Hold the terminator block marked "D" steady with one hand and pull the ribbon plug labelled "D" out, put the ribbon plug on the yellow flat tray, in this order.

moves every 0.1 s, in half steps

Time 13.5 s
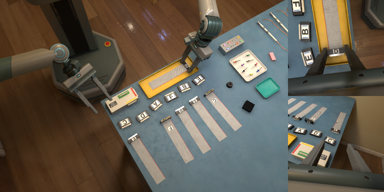C567 R460727333558557442429500429069e344668342 L553751393478597487448500586053e555683487

hold
hold
L496498502500500500510
L496498502500500500508
hold
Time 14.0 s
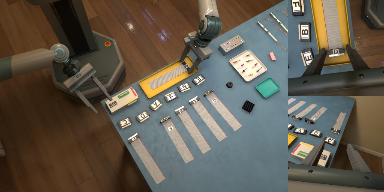C567 R460727333558557442429500429069e344668342 L552751393478597487448500586063e555683487

hold
L498496500
L498480502
L498456502
L498424502493500491500
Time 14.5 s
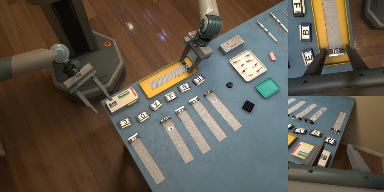C567 R460727333558557442429500429069e344668342 L552748393478597487448500586061e555682487

L496396502482500480500
L493388507475500473500
L489392509475500473500
L491424509480500482500
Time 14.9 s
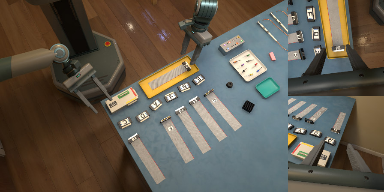C567 R460727334558557442429500429069e344668342 L552731394491597475449517584061e557674496

L493458505
hold
L498496500500500500500
hold
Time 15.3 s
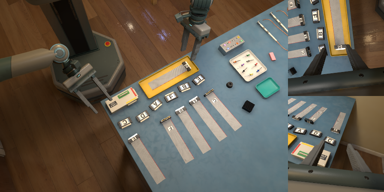C567 R460727333558557442429500429069e344669342 L551726394495596471450523584061e557671499

hold
hold
hold
hold
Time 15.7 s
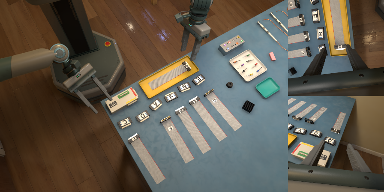C567 R460727333558557442429500429069e344669342 L551726394495596471450523584061e557671499

hold
hold
hold
hold
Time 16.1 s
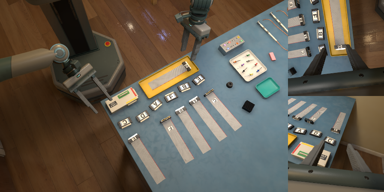C567 R460727333558557442429500429069e344669342 L551726394495596471450523584061e557671499

done
